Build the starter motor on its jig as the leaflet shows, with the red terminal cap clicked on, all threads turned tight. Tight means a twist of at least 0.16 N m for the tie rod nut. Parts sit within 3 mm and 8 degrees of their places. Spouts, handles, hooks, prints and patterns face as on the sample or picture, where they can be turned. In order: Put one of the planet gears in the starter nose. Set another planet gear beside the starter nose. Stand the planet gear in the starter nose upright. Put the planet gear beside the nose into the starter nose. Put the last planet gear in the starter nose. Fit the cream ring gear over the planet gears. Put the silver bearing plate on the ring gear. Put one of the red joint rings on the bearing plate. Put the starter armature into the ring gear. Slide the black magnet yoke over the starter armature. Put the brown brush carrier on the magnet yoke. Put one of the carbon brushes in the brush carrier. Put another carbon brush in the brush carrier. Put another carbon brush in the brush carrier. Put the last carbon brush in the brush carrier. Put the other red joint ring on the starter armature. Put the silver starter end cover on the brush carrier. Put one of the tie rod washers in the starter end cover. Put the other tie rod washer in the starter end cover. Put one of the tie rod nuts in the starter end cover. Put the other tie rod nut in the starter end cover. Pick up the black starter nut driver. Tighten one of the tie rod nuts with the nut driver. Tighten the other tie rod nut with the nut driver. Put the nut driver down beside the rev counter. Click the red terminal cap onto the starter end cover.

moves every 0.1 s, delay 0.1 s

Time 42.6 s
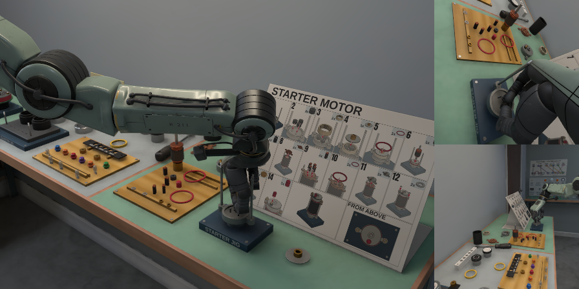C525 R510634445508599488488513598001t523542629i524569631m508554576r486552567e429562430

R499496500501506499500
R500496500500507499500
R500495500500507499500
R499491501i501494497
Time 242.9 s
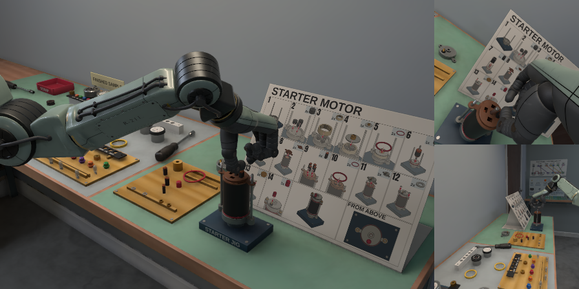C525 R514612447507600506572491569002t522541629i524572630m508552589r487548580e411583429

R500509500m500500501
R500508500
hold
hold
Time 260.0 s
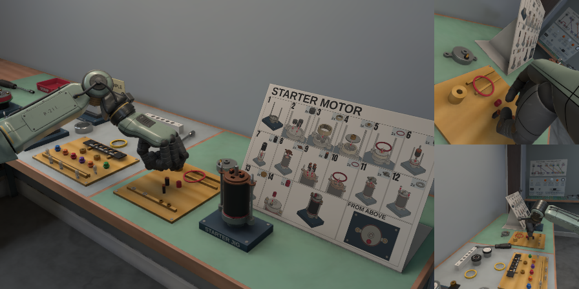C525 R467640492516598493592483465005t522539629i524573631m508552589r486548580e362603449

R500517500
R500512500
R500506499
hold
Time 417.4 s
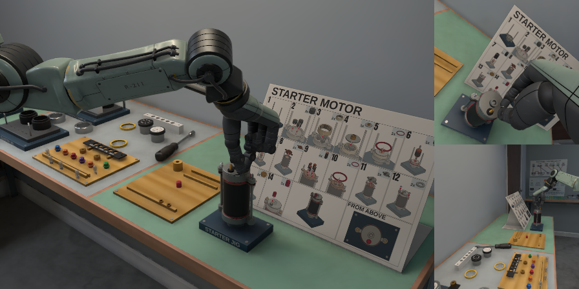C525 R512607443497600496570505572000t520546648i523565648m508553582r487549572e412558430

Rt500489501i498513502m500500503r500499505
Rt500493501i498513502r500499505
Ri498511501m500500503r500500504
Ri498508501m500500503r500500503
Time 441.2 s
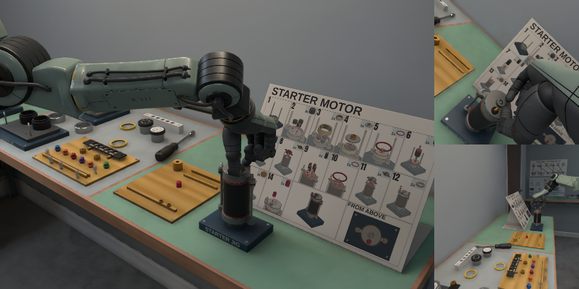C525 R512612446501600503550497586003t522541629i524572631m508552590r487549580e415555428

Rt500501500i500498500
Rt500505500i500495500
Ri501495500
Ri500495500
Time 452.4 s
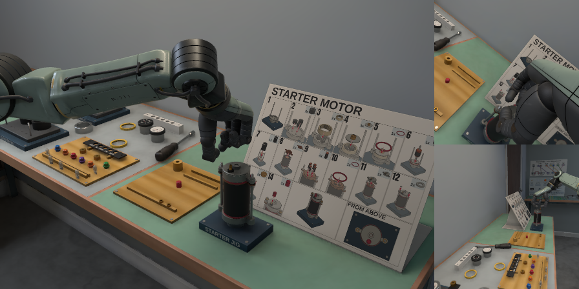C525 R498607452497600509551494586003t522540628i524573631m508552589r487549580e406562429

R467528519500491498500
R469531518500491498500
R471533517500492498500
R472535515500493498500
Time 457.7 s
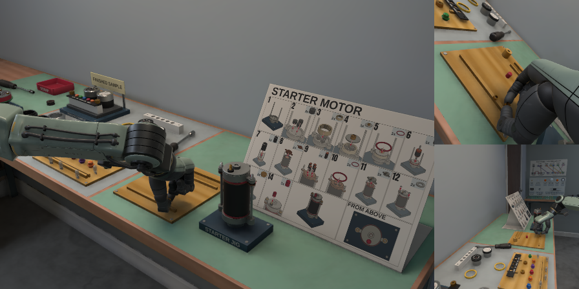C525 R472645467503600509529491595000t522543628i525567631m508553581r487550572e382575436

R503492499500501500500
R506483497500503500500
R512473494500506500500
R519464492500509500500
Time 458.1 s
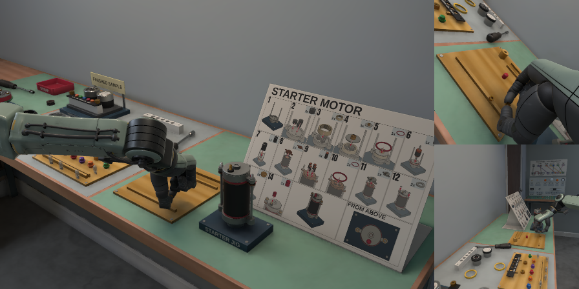C525 R473641466503600509531491595000t522543628i525567631m508552582r487550573e382575435

R525460490500511500500
R528461489500512500500
R531463487500514500500
R533466486500515500500
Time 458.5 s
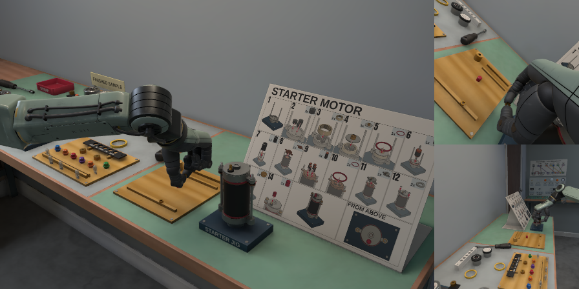C525 R485623461505600508548490587000t522543628i525567631m508552582r487550573e388573434

R534472485500516500500
R533480485500515500500
R524492489500511499500
R514502493500507499500
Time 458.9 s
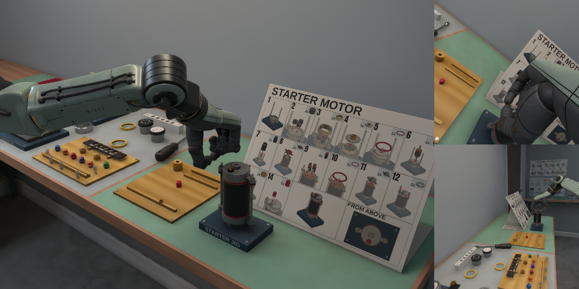C525 R498612455505600508565491576000t522543628i525567631m508552582r487550573e394570433

R505504497
hold
hold
hold
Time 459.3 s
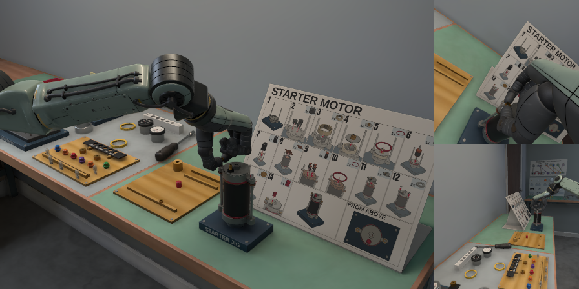C525 R502613453507600507569490572000t522543628i525567631m508552582r487550573e396569433

R500501501
R500502501
R500503500
hold
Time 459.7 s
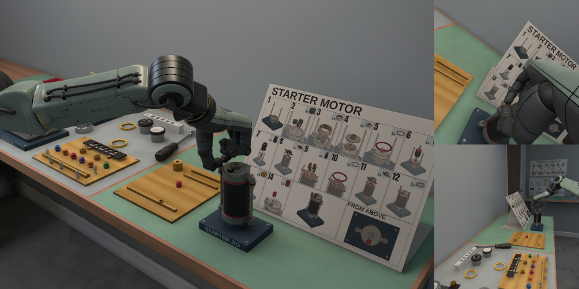C525 R502613454507600507569490572000t522543628i525567631m508552582r487550573e396569433

R500501500
hold
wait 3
R499500499
hold
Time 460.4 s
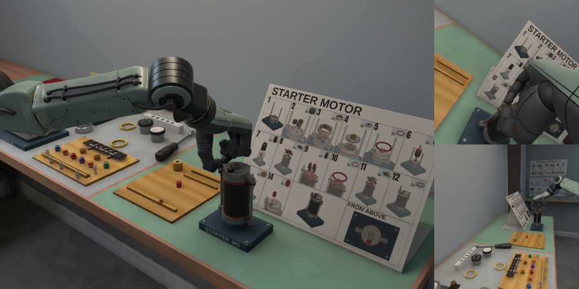C525 R502614454507600507569490572000t522543628i525567631m508552582r487550573e396569433

R500501500
R500501500
R500501500
hold
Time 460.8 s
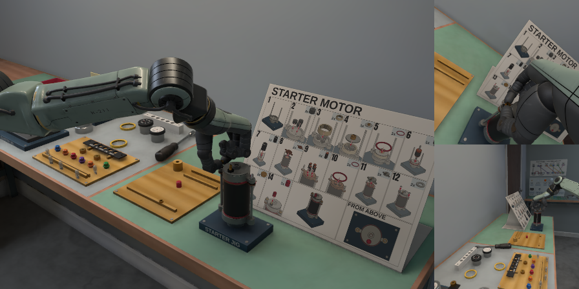C525 R502614453507600507569490572000t522543628i525567631m508552582r487550573e395569433

hold
hold
R500502500
R500503500
hold
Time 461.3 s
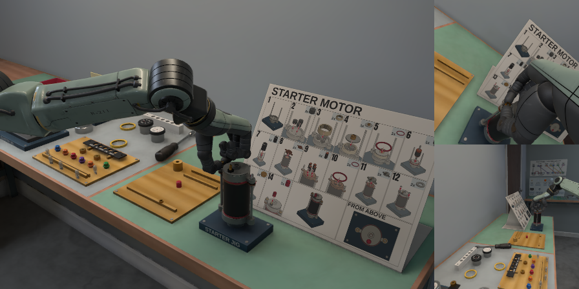C525 R502615453507600507569490572000t522543628i525567631m508552582r487550573e395569433

hold
hold
hold
Rt500501500i500499500
Rt500499500i500501500
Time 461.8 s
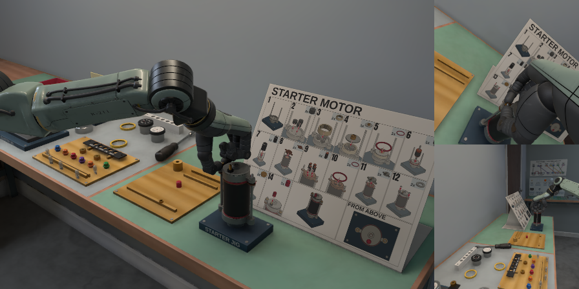C525 R502615453507600507569490572000t522543628i525567631m508552582r487550573e395569433

hold
Rt500499500
Rt500498500i500501500
Rt500497500i500502500
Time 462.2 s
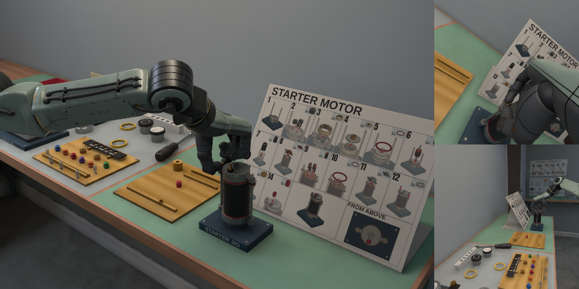C525 R502615453507600507569490572000t522542628i524569631m508552582r487550573e395569433

Rt500497500i499503500
Rt500499500i499503499m500500502r500500502
Rt500501500m500500505r500499504
Ri500501500m500500506r500499505
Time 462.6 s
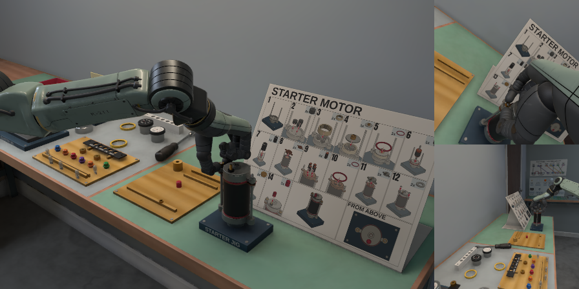C525 R502615453507600507569490572004t522539628i524572630m508552583r487549574e395569433

Rm500500503r500499504
Rm499500503
Rt500500501
Rr500500501
hold
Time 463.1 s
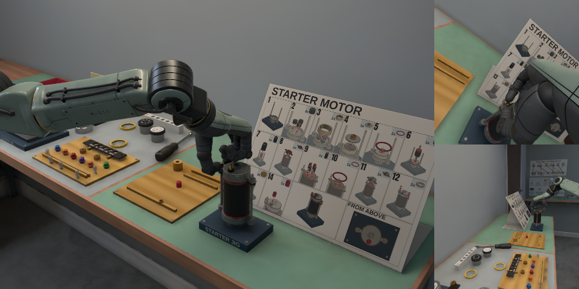C525 R502615453507600507569490572004t522540629i524573631m508552589r487548580e395569433

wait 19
R500494500
R498488501
R490486505500497500500
R481490510500492500500
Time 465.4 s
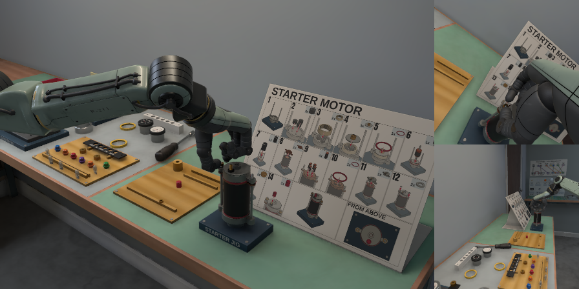C525 R501613454507599507569490572004t522540629i524573631m508552589r487548580e395569433

R471502515500488500500
R465514518500486500500
R464523519500486501500
R466526518500486501500
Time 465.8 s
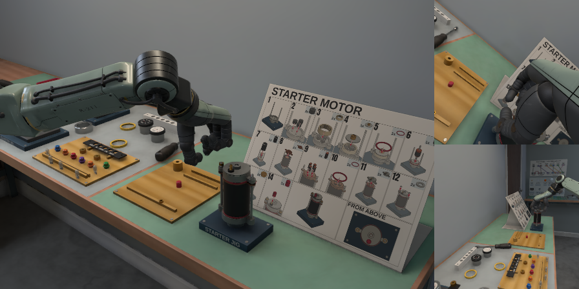C525 R488614461506599508554490583004t522540629i524573631m508552589r487548580e386573435

R468530516500487501500
R470532514501488500500
R473532513501489500500
R476529511500491500500
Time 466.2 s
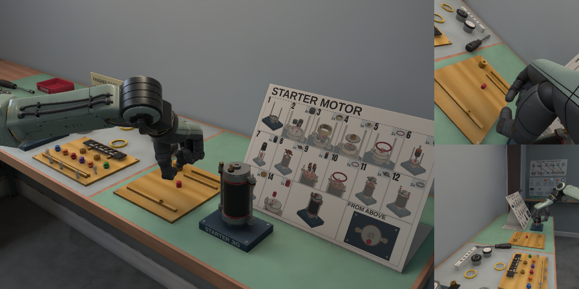C525 R474628467504599509537490592004t522540629i524573631m508552589r487548580e378576436

R483523508500493501500
R489515505500495501500
R495507502
hold
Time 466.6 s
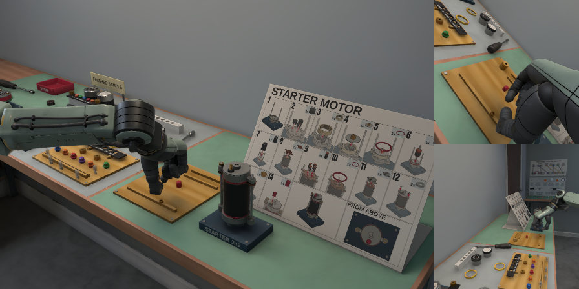C525 R467636470503600509529490595004t522540629i524573631m508552589r487548580e376577437

hold
hold
hold
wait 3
R500508500t501499500i500501500
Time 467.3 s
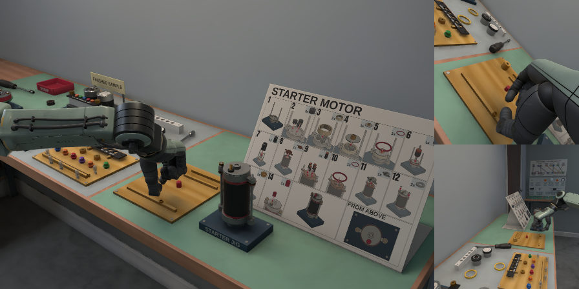C525 R467637471502600509529490595004t522540629i524573631m508552589r487548580e376577437

R500517500
R500521500t500499500
R500520500
R500517500
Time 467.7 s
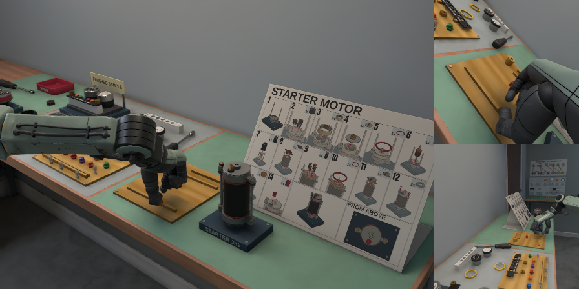C525 R467644471502600509528490595005t522539629i524574631m508552589r487548580e377577437

R500512500
R500506500
hold
hold
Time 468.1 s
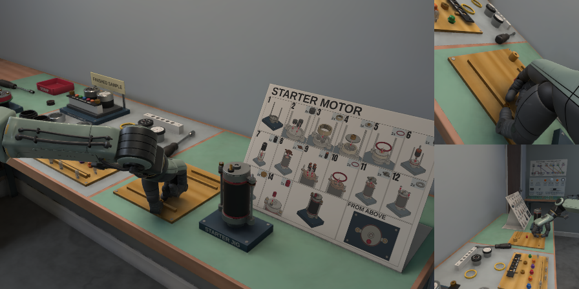C525 R467648471502600509529490595005t522539629i524574631m508552589r487548580e378576437

Rt500504500i500496500
Rt500505500i500495500
Rt500501500i500495500
R500500500t500500499i501494499
Rt500499499i501494500
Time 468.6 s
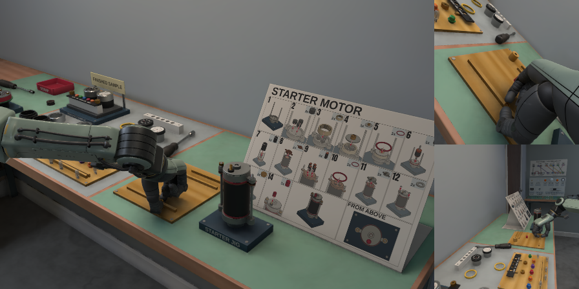C525 R467648470502600509529490595001t522541629i524569631m508552589r487548580e378576437

Ri500498500
Rt500503499i500499499r500500499
Rt500505498i500499498m500500497r500500497
Ri500497498m501500496r500500496
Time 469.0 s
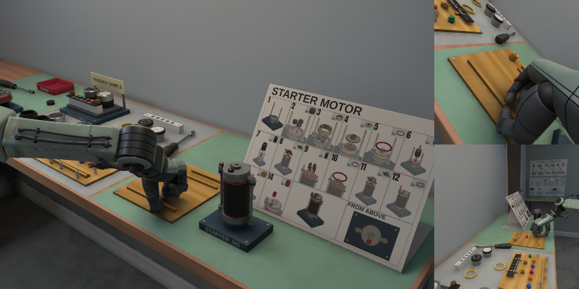C525 R467648471502600509529490595000t522540629i525567631m508552589r487548579e378576437

Rt500504499i500498499r500500496
Rm500500497
Rt500503499m500500497r500501498
Rm500501498
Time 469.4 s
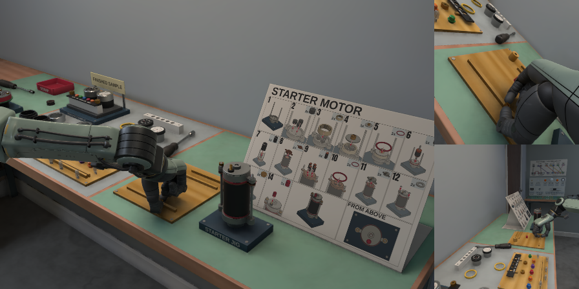C525 R467648470502600509529490595000t522541629i525567631m508552583r487549574e378576437

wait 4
R500499500
R500498500
R500497500
R500496500
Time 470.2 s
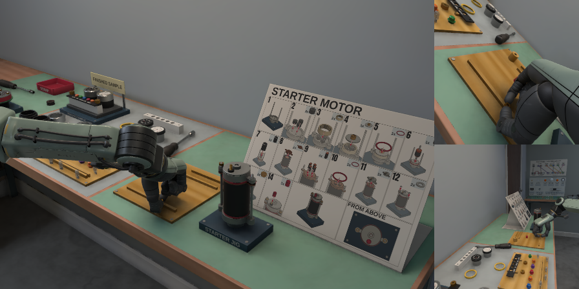C525 R467647470502600509529490595000t522541629i525567631m508553583r487549574e377577437

R500494500
R500492500
hold
hold
